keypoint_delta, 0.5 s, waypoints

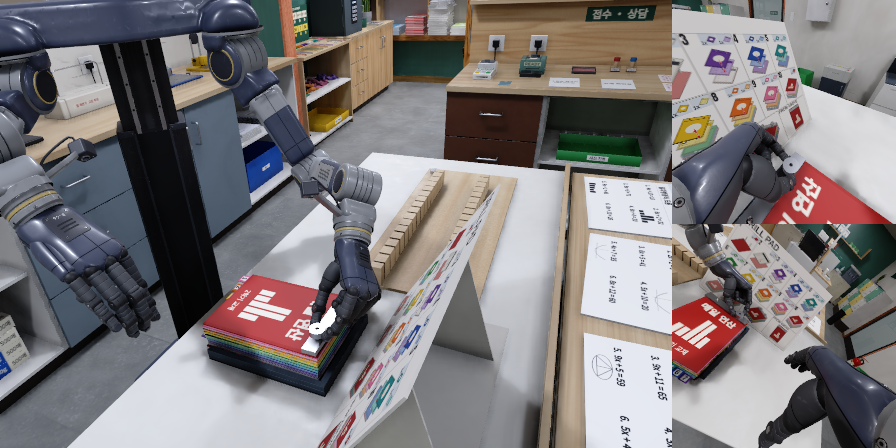R -304 361 473, 0 100 -1, 90 0 -43, 96, tips 15 -12 123, 21 106 124, 4 106 125, -13 107 122, -28 104 102. L -51 478 547, -55 77 -33, -51 0 86, 11, tips 14 -29 124, 15 -65 125, 7 -45 63, -10 -42 56, -22 -42 51. Base. Camera 562, -3 48 87, 100 6 0

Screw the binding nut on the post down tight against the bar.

R500500500t500500500 L499500500494500510506500489t501509500i500492500m500502507r500501506l500501503 B500500500
